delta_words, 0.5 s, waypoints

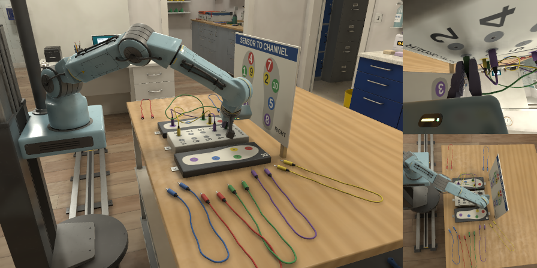R 86 420 1026, -12 80 58, -98 1 -22, 10. Base. Camera 480, 0 41 91, 100 0 0

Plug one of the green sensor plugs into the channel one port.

R down 3 tipaway 0 close 10 B500500500
